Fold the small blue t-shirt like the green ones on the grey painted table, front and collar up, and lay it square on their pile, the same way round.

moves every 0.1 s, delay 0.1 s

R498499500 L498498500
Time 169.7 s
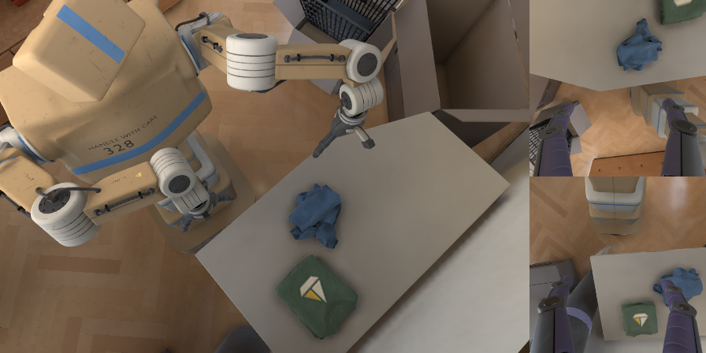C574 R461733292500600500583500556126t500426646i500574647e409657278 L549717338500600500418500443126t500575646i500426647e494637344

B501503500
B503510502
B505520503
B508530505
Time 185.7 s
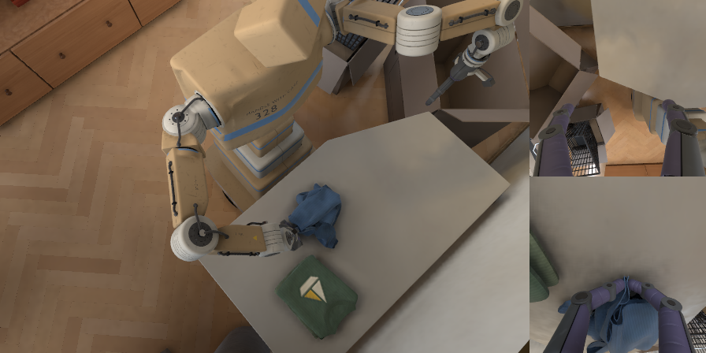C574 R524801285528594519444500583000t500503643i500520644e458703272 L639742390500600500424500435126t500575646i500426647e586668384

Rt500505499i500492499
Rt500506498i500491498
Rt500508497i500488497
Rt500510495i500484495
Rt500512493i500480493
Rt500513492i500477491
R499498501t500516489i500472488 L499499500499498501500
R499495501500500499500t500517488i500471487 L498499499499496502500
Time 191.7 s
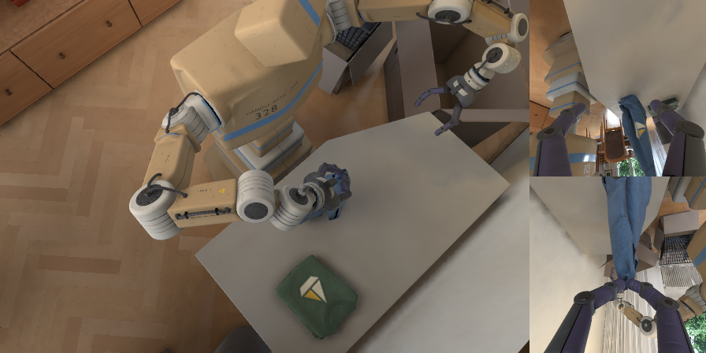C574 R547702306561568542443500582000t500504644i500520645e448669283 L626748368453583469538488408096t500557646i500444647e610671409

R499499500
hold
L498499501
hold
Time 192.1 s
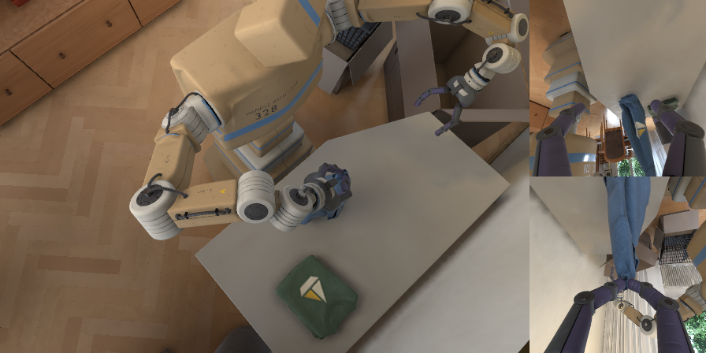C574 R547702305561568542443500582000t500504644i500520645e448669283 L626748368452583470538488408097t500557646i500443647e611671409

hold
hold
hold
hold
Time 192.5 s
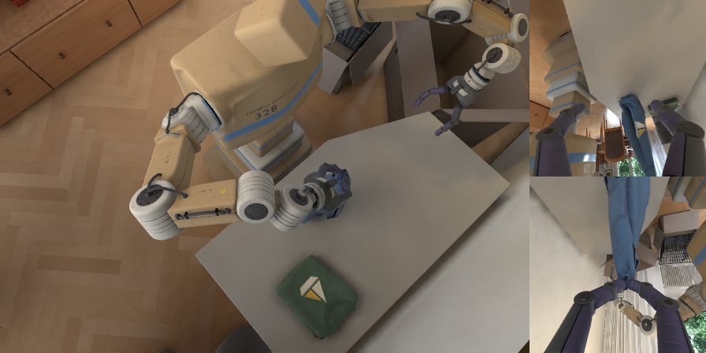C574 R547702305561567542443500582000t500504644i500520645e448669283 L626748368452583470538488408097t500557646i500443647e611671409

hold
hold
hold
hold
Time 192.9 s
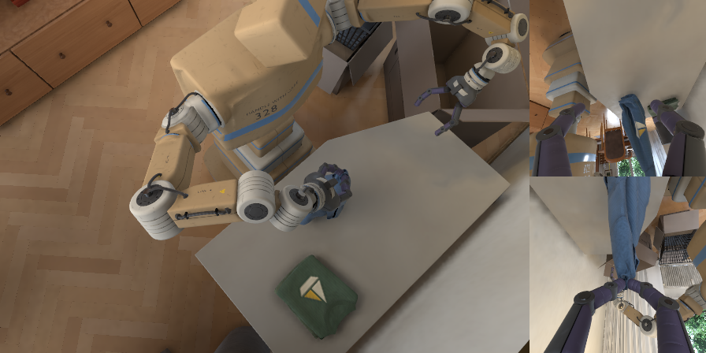C574 R547702305561567542443500582000t500504644i500520645e448669283 L626748368452583470538488408097t500557646i500443647e611671409

hold
R500492502
R502484503501500499500
R504475504502500497500
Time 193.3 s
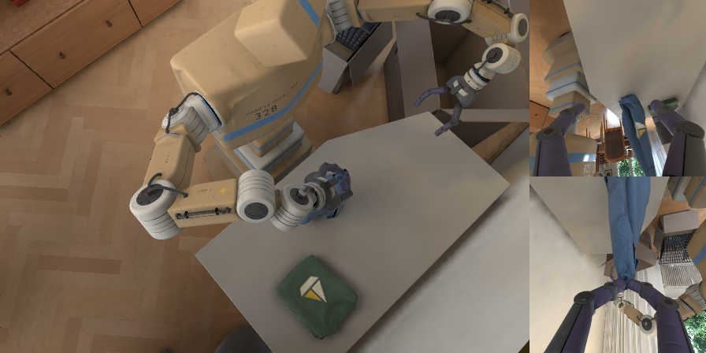C574 R548699306561567542443500582000t500504644i500520645e448668284 L626748368452583470538488408097t500557646i500443647e611671409

R504470504502501497500
R505466505502501497500
R506465505502500497500
R506466505502500497500
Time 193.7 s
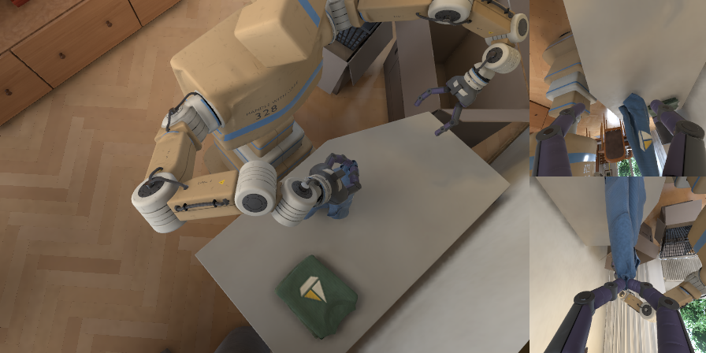C574 R551686307564563544444500583000t500504644i500520645e451664287 L626748368452583470538488408097t500557646i500443647e611671409

R505466505502500497500
R505466505502500496500
R505467504502500496500
R504473504502500497500
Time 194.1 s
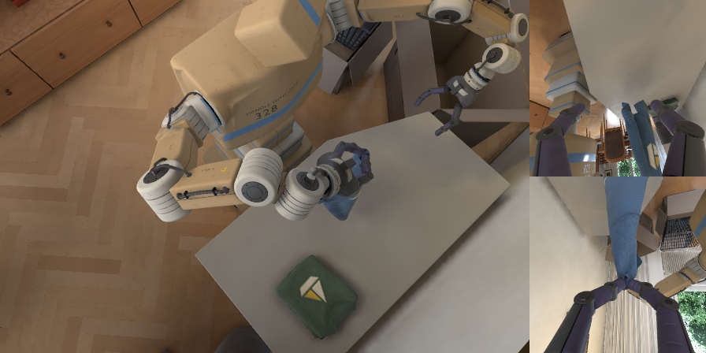C574 R553674309566559545443500582000t500504644i500520645e454660290 L626748368452583470538488408097t500557646i500443647e611671409

R502479503
R500488502
hold
hold
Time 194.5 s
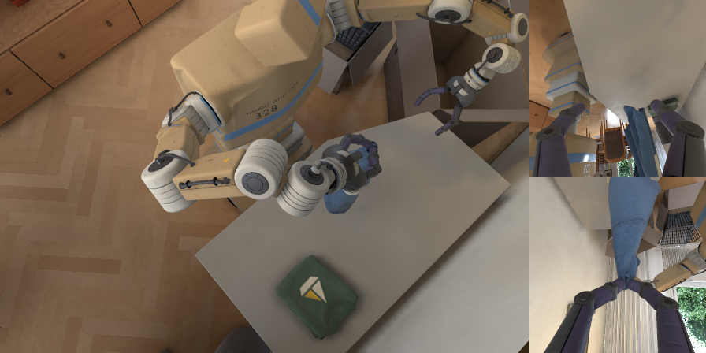C574 R555667310567558546443500582000t500504644i500520645e457657294 L626748368452583470538488408097t500557646i500443647e611671409

hold
hold
hold
R498499500
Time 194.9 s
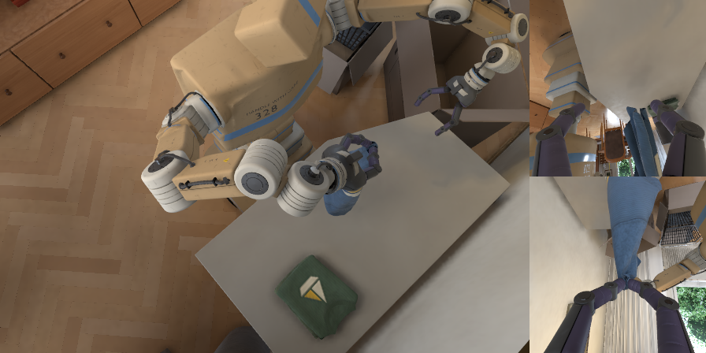C574 R555667310567558546443500582000t500504644i500520645e457657294 L626748368452583470538488408097t500557646i500443647e611671409

hold
hold
hold
hold
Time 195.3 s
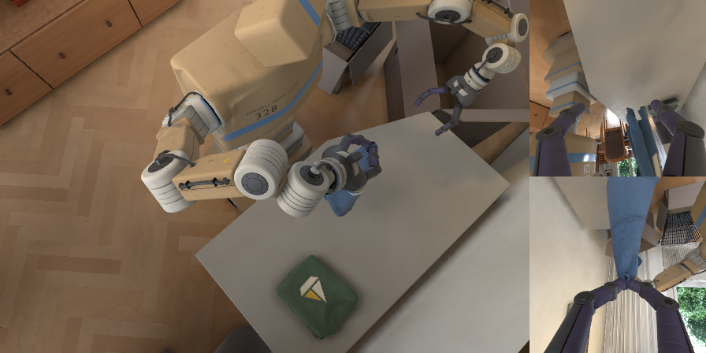C574 R555667310567558546443500582000t500504644i500520645e457657294 L626748368452583470538488408097t500557646i500443647e611671409

hold
hold
hold
hold
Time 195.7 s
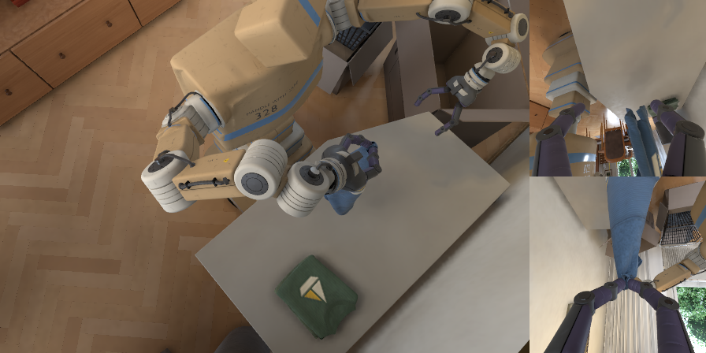C574 R555667310567558546443500582000t500504644i500520645e457657294 L626748368452583470538488408097t500557646i500443647e611671409

hold
hold
hold
hold
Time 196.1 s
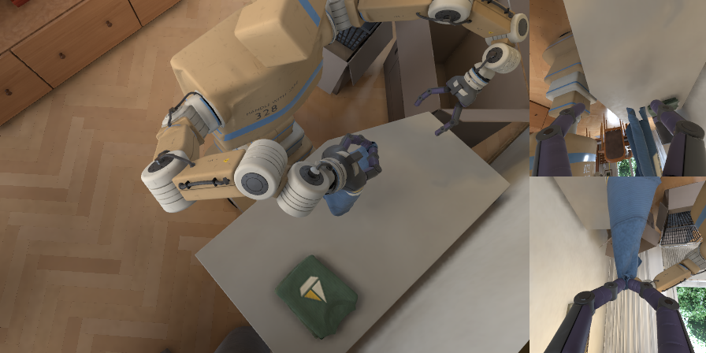C574 R555667310567558546443500582000t500504644i500520645e457657294 L626748368452583470538488408097t500557646i500443647e611671409

hold
hold
hold
hold
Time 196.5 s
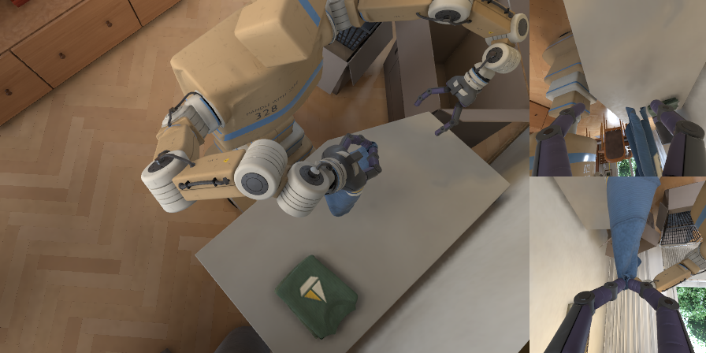C574 R555667310567558546443500582000t500504644i500520645e457657294 L626748368452583470538488408097t500557646i500443647e611671409

hold
hold
hold
hold
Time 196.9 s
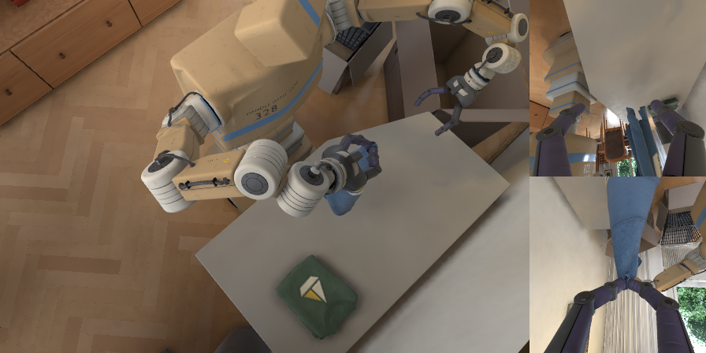C574 R555667310567558546443500582000t500504644i500520645e457657294 L626748368452583470538488408097t500557646i500443647e611671409

hold
hold
hold
hold
hold
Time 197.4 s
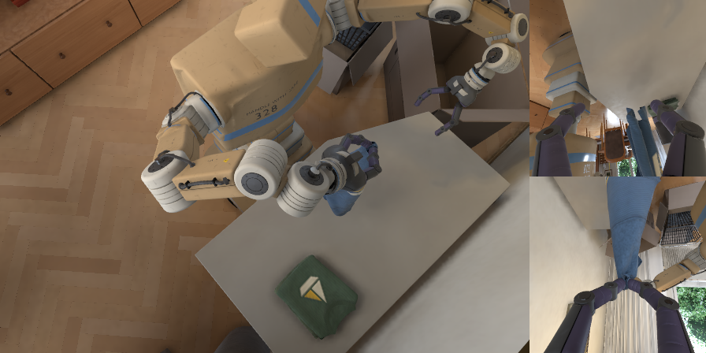C574 R555667310567558546443500582000t500504644i500520645e457657294 L626748368452583470538488408097t500557646i500443647e611671409

hold
hold
hold
hold
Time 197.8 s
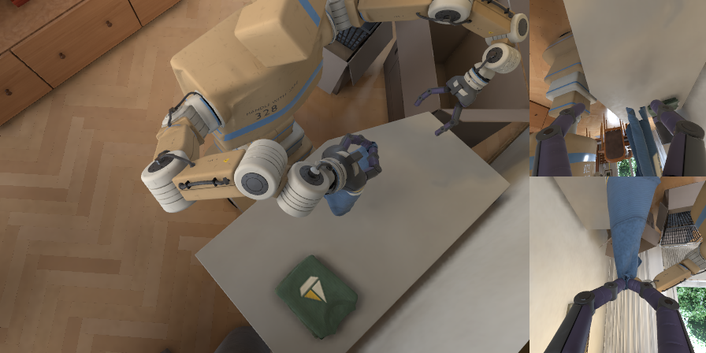C574 R555667310567558546443500582000t500504644i500520645e457657294 L626748368452583470538488408097t500557646i500443647e611671409

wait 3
L498499501500501499500
L498501502500503499500
L499502504500505498500
L499503505501507497500
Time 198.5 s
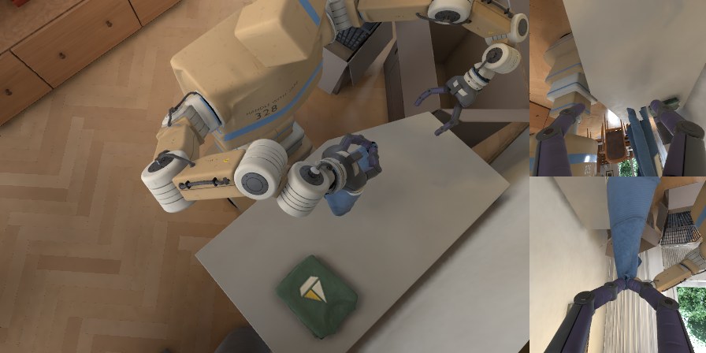C574 R555667310567558546443500582000t500504644i500520645e457657294 L626749368452583471535488407097t500557646i500443647e611672408

L499504506501508496500
L499505507501510496500
L499506507501513495500
L499507509502515495500e500505493
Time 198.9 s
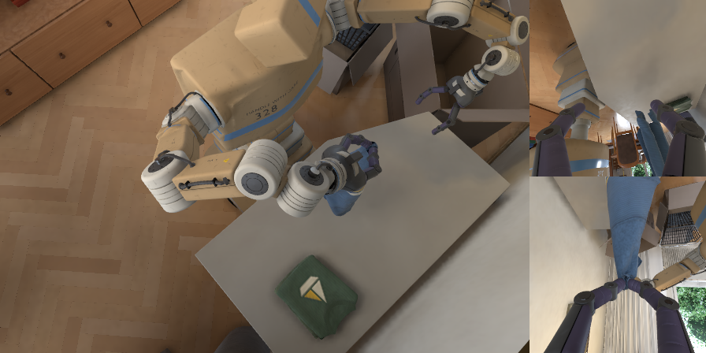C574 R555667310567558546443500582000t500504644i500520645e457657294 L626751371454586478522487403097t500557646i500443647e610673405

L499507510503516495500e500504494
L500508512503519495500e499505492
L501508513502521495500e499507490
L501508514503523495500e498507488
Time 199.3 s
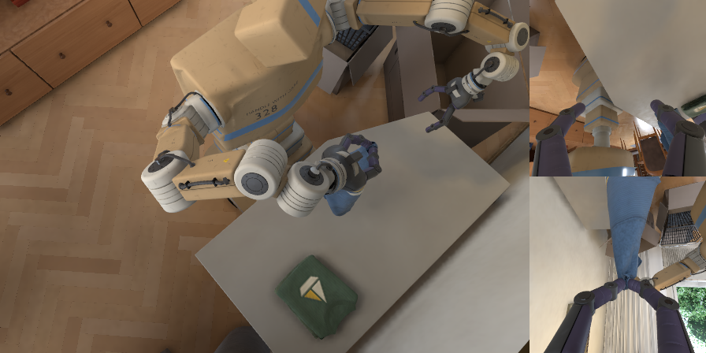C574 R555667310567558546443500582000t500504644i500520645e457657294 L627755376456590493496490401097t500557646i500443647e609674401

L501507514504525496500e497508488
L502506515504527497500e498509488
L503506516504529499500e498509489
L503505516505531500500e497509487
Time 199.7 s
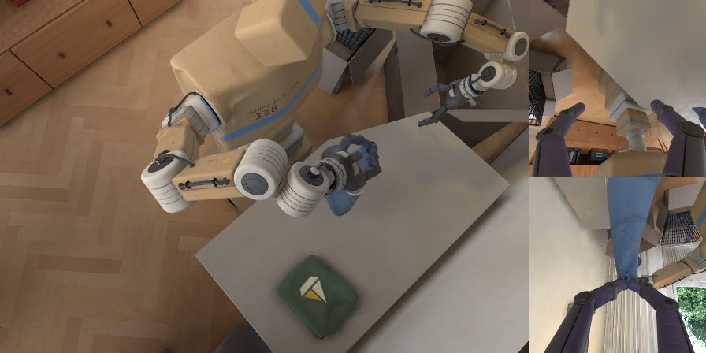C574 R555667309567558546443500582000t500504644i500520645e457657294 L629758382461591512460495409097t500557646i500443647e607677396

L503504517506533502500e495511485
L504502516507533503500e495511485
L504500516508535506500e494512485
L505498516508536508500e493513484
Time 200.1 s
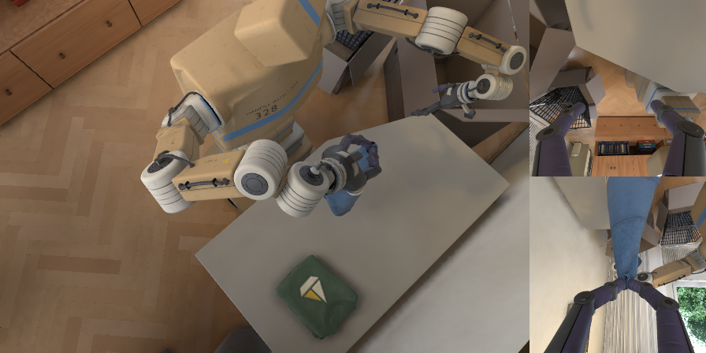C574 R555667310567558546443500582000t500504644i500520645e457657294 L632760389470588537422500437097t500557646i500443647e604681390

L505496515509536511500e494514485
L505494513511537513500e492514484
L505492512513537516500e491515484
L506490510515537519500e489516483
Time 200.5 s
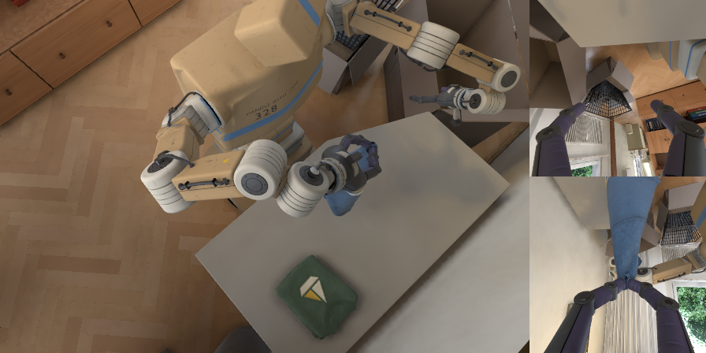C574 R555667310567558546443500582000t500504644i500520645e457657294 L635758395483577562402491484097t500557646i500443647e599686383

L507487509517536521500e489518484
L507485507519534522500e490521483
L509483507525532524500e487526484
L515479509533528521500e486536482
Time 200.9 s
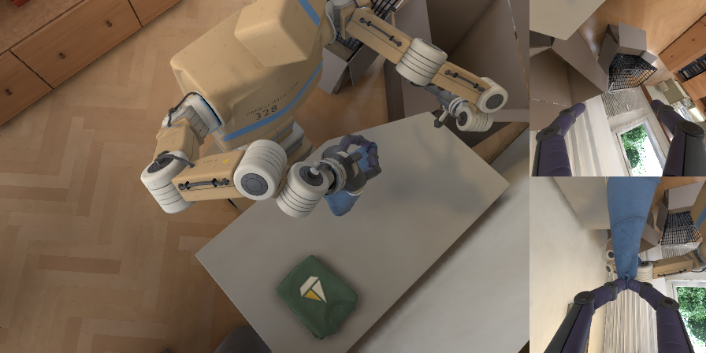C574 R555667309567558546443500582000t500504644i500520645e457657294 L639753398500554584413459526097t500557646i500443647e594694376

L521477511537519508500e488545486
L524478512535512491500e493549491
L524479510530509476500e496548497
L523481505525511467500e496548501
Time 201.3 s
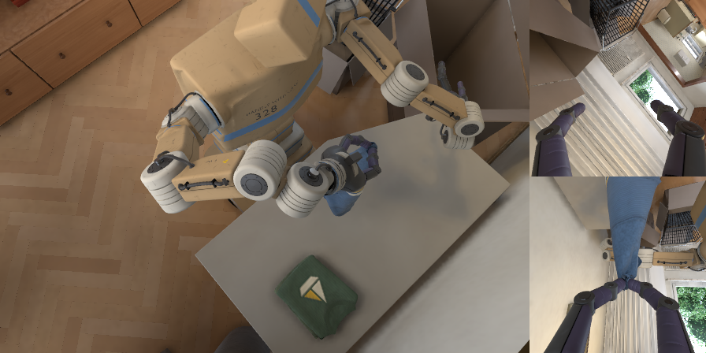C574 R555667309568558546443500582000t500504644i500520645e457657294 L649743402520508598420444521097t500557646i500443647e590712372

L520483497522515464500e495547503
L516484487521520464500e493547506
L511485476520525465500e492544508
L508484466518529464500e492541510
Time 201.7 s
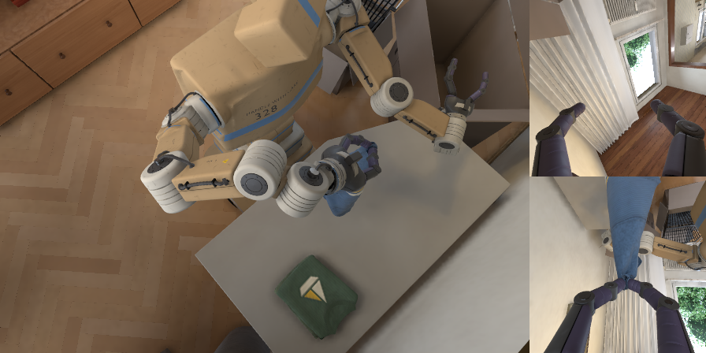C574 R555667309568558546443500582000t500504644i500520645e457657294 L657735398534465587406483530097t500557646i500443647e587730373

L506479459514533461500e496534512
R499499501 L505471453509538456500e503527515
L502465453505541454500e511517516
L497464459501541457500e516510516
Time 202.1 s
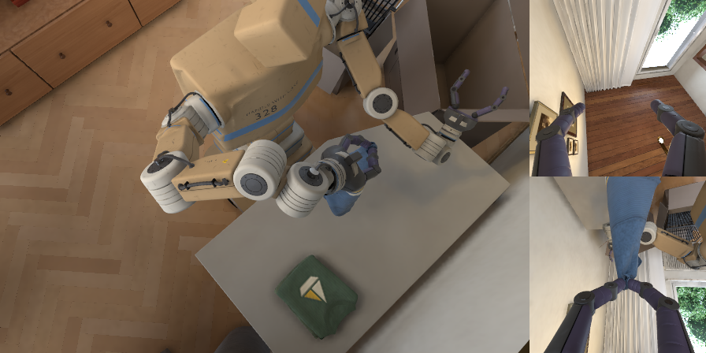C574 R554667309568558546443500582000t500504644i500520645e457657294 L659724379538431561433526570097t500557646i500443647e587741378

L494468467499540462500e518504515
L492472473499540466500e520501515
L491478477499542469500e522499516
L491485482500543473500e521497517
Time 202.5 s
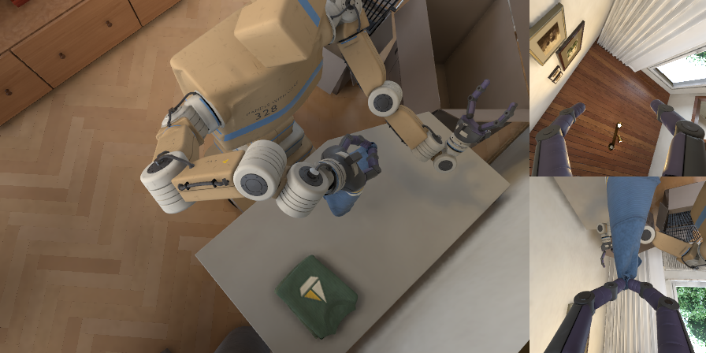C574 R554667309568558546443500582000t500504644i500520645e457657294 L656712364527415546501548588097t500557646i500443647e594742384

L492490487503545476500e523496519
L494494491505548479500e524495520
L498499495508549484500e523493521
L502502498511551488500e523492521
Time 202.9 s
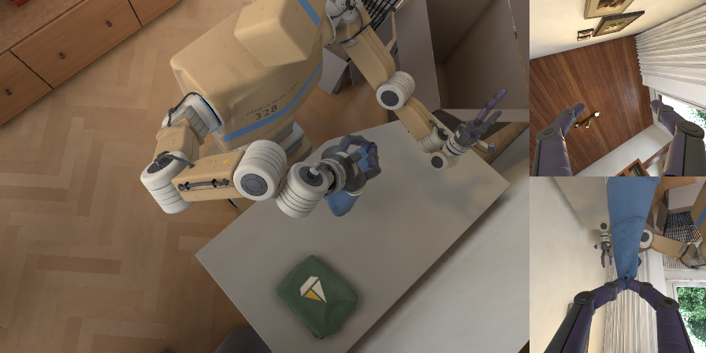C574 R555667309568558546443500582000t500504644i500520645e457657294 L653710357523407527567536565097t500557646i500443647e603741391

L504503500514551491500e522490521
L503503497518546494500e519489518
L497501492521539495500e515488514
L489500485522531493500e511488508
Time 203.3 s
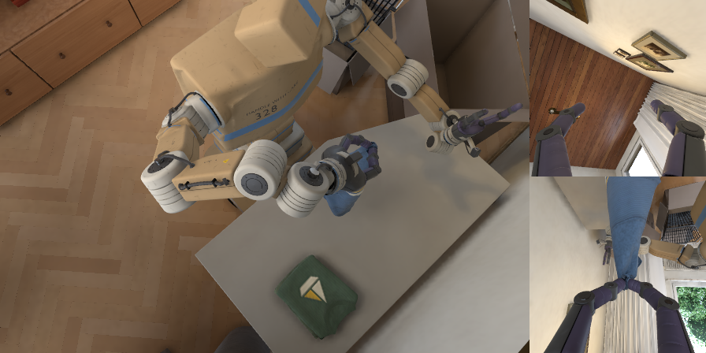C574 R555667309568558546443500582000t500504644i500520645e457657294 L654713353520402491598519511097t500557646i500443647e610737398

L481498478522524489500e507487503
L475499475521520485500e505487499
L472501475521518483500e503488498
L472505477521516483500e503489497
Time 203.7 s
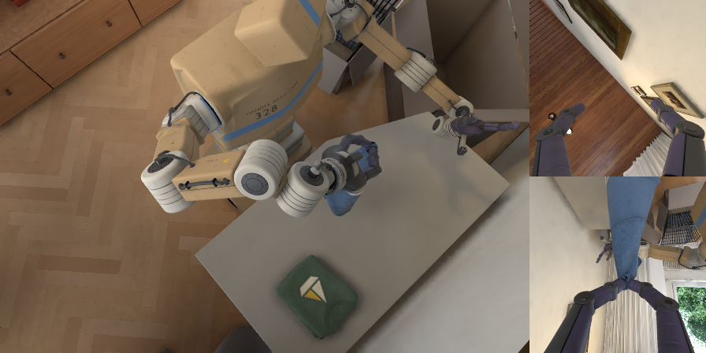C574 R555667309567558546443500582000t500504644i500520645e457657294 L646714343495409458598504480097t500557646i500443647e613732398

L473508480521514484500e503489497
L474511483522515484500e503488498
L473512484523516482500e504487500
L470513484525517480500e504485502
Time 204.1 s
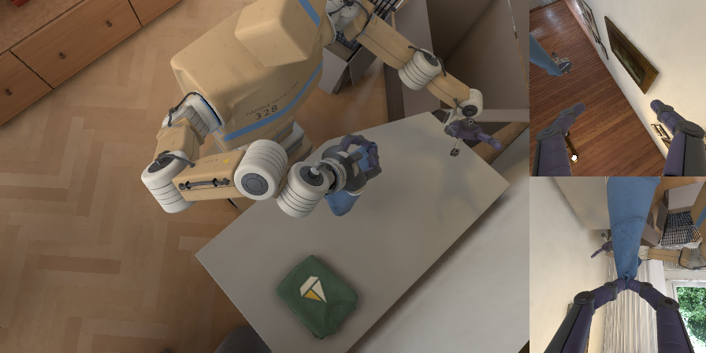C574 R555667309567558546443500582000t500504644i500520645e457657294 L635719334463430438590490458097t500557646i500443647e614727398

L467516483526518479500e508482504
L463518484528520477500e509478507
L465521487528518476500e508477508
L470521491525514478500e508478509
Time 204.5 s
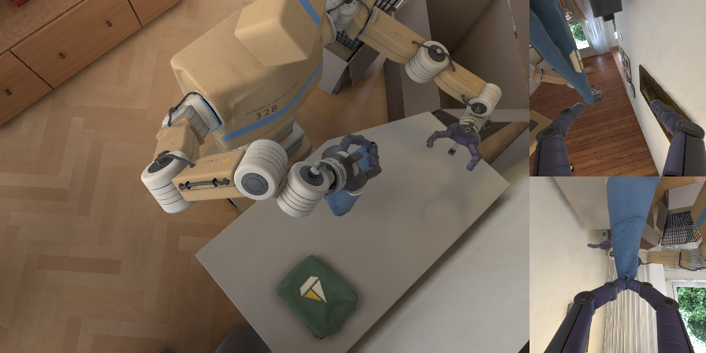C574 R555667309567558546443500582000t500504644i500520645e457657294 L623726328433466434573485434097t500557646i500443647e617721400

L476521495522510480500e507480509
L481521499520508481500e505481509
L484521501518506482500e504482508
L488520503516503484500e504483508
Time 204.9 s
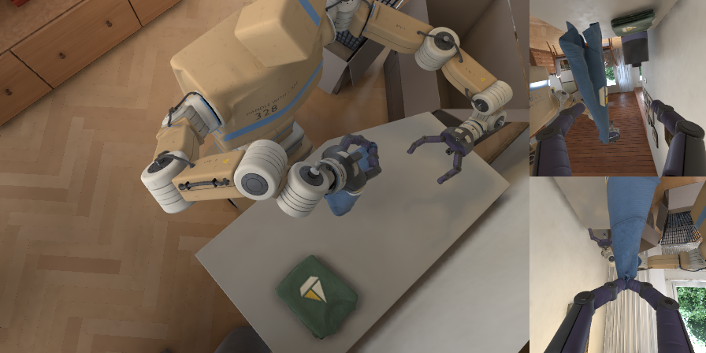C574 R555667309567558546443500582000t500504644i500520645e457657294 L612737325418509443556489418097t500557646i500443647e620712404

L490519504514501486500e502486508
L492518506513501487500e502485507
L493517506512500488500e502486506
L494515506510499489500e501487506
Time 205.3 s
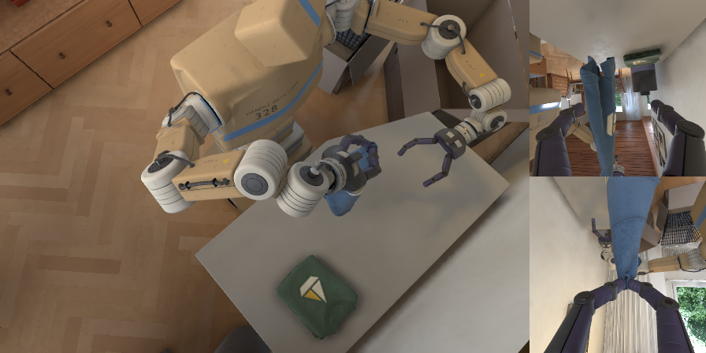C574 R555667309567558546443500582000t500504644i500520645e457657294 L608748327422540451551495414097t500557646i500443647e622704410

L495514506508498490500e502491505
L496511507507498492500e501491505
L496510507506498493500e500492504
L497508506505498494500e500493503
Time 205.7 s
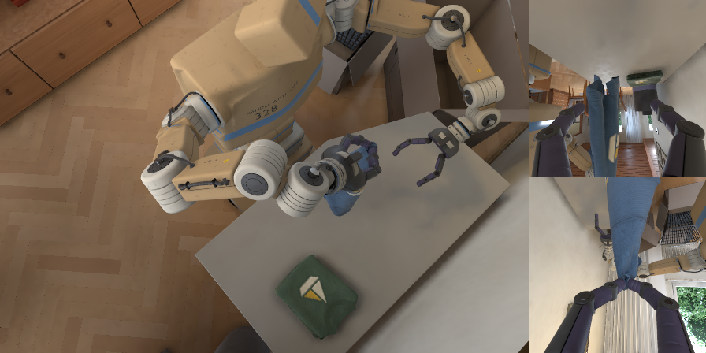C574 R555667309567558546443500582000t500504644i500520645e457657294 L607755330430555455553498415097t500557646i500443647e623700414

L497507505504498496500e499495502
L497506504504499497500e499494500
Re500500501 L497504504503499497500e499495500
L497503504502499497500
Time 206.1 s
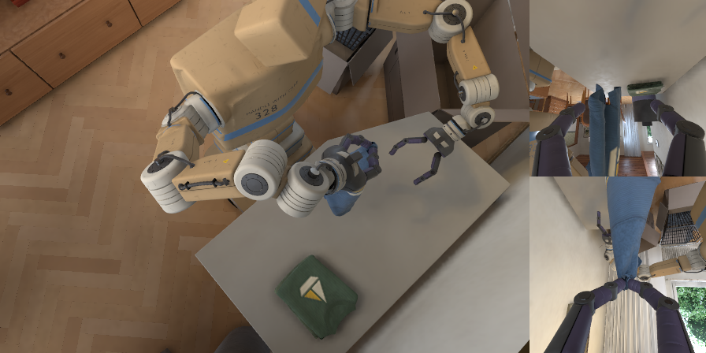C574 R555667309567558546443500582000t500504644i500520645e456657294 L607759332434562457555500417097t500557646i500443647e623698416

L497500503501499498500
L498501502501499499500
L499499501
L499499501
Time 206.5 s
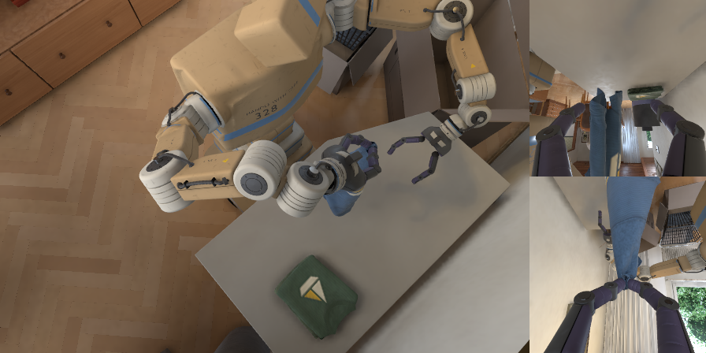C574 R555667309567558546443500582000t500504644i500520645e456656294 L606759333437564457556500417097t500557646i500443647e624697417

hold
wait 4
L495502498500500501500t500495500i500504500
L490506494499500502500
L485510490498500503500i500504500
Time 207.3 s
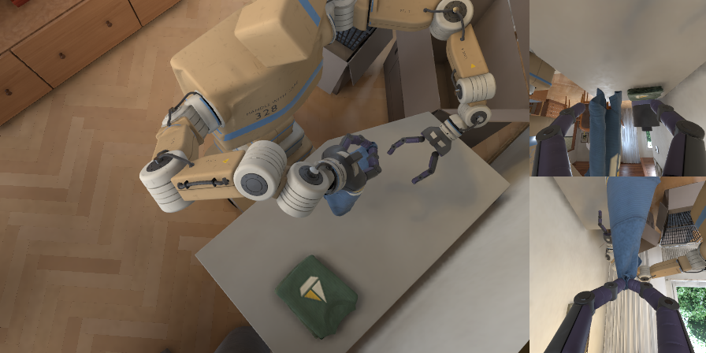C574 R555667310567558546443500582000t500504644i500520645e456656294 L605760332436563457556500417093t500554646i500445647e624699416

L481513487497500503500t500498500i500505500
L479516486497500504500
L479515485496500504500t500493500i500505500
L480515485496499505500t500492500i500505500
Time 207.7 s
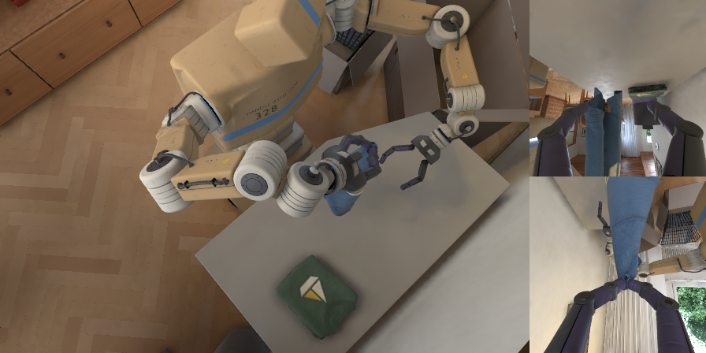C574 R555667309567558546443500582000t500504644i500520645e456656294 L598767327432558455556501417085t500551646i500450647e623706412

L480515486496499505500t500493500i500505500
L480515486497500504500t500495500i500505500
L480515486497500504500t500496500i500505500
L480515486496500504500t500495500i500505500
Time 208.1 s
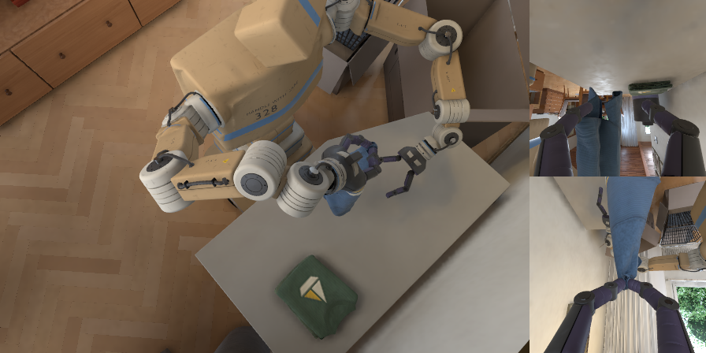C574 R555667309567558546443500582000t500504644i500520645e456656294 L589773320429552452556501417070t500543646i500456647e621715408

L480515486496499504500i500505500
L480515486496499504500t500496500i500505500
L480515487497500504500t500496500i500505500
L484512489498500503500i500505500
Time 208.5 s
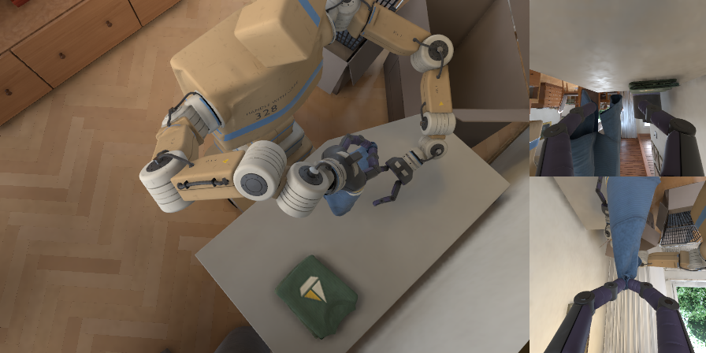C574 R555667309567558546443500582000t500504644i500520645e456656294 L581780314426545450556500417060t500538646i500461647e618723403

L487508492498499503500t500497499i500505499
L493504497t500492498i500511498
Lt500499500i500501500
Lt500502501
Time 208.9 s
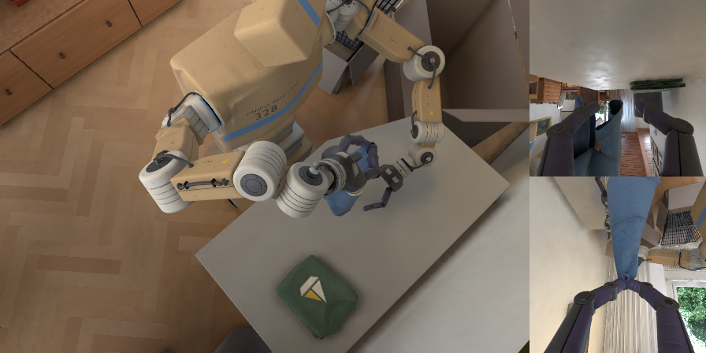C574 R555667309567558546443500582000t500504644i500520645e456656294 L577783311425541448557500418045t500531645i500470646e616727401

hold
hold
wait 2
L500497500
hold
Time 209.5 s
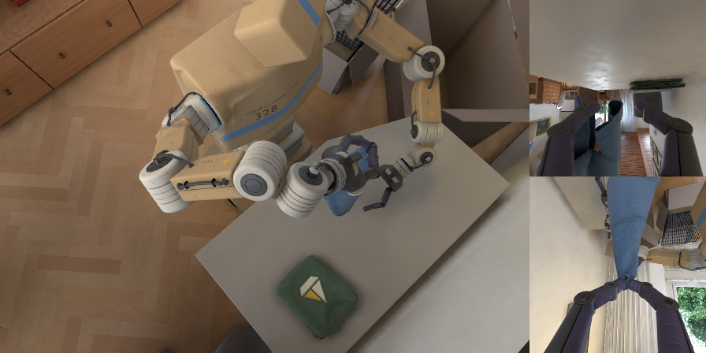C574 R555667309567558546443500582000t500504644i500520645e456656294 L577783311425541448557500418052t500535646i500466646e616727401

L499498501
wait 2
L496498499
L493498497t500499500
L489498495
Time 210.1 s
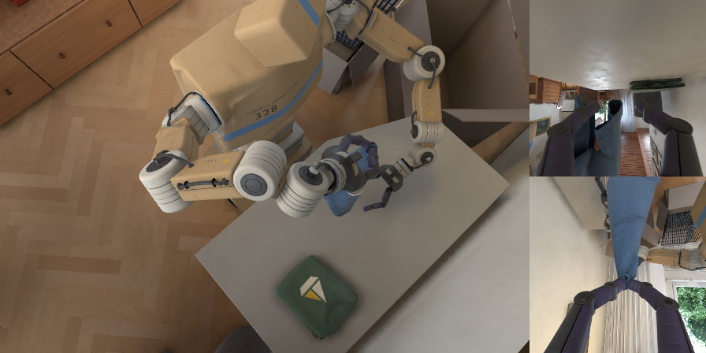C574 R555667309567558546443500582000t500504644i500520645e456656294 L576783311425541448557500418052t500535646i500466646e616727401

L487497494t500498500i500501500
L485497493t500499499
L485497493499501500500t500499499
L484497492i500501500
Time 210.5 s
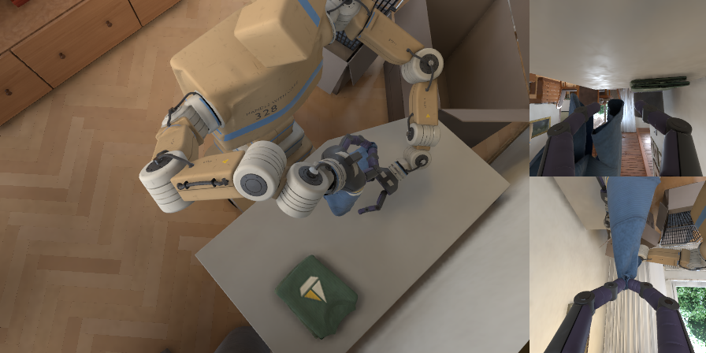C574 R555667309567558546443500582000t500504644i500520645e456656294 L571783308425541448557500418049t500533646i500467646e614728398

L486497493
L488497494
L491498496
L495498498
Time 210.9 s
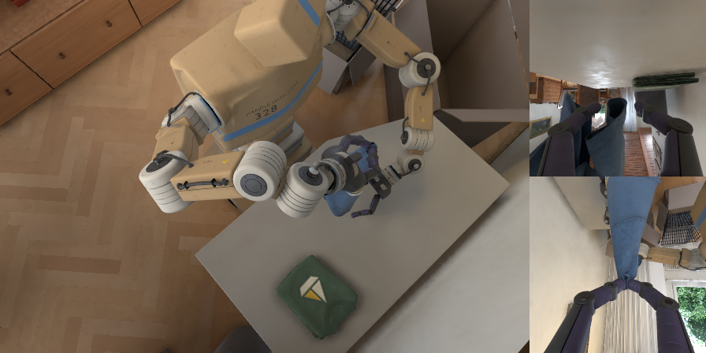C574 R555667309567558546443500582000t500504644i500520645e456656294 L566782305424540449556500417049t500533646i500467646e613728396

hold
hold
hold
hold
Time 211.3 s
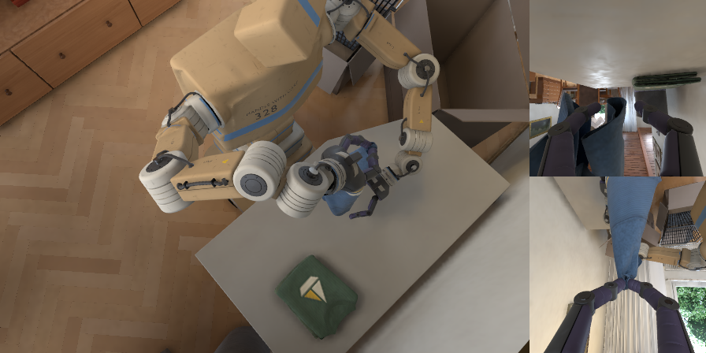C574 R555667309567558546443500582000t500504644i500520645e456656294 L565782304424540449556500417049t500533646i500468646e612728395

Lt500496500i500505500
hold
Lt500496500i500505500
Lt500496500i500505500
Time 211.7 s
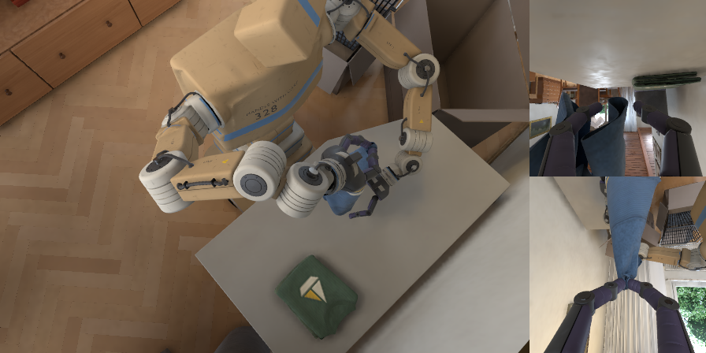C574 R554667309568558546443500582000t500504644i500520645e456656294 L565782304424540449556500417041t500529646i500471647e612728395

Lt500496500i500505500
Lt500496500i500505500
Lt500496500i500505500
Lt500496500i500505500
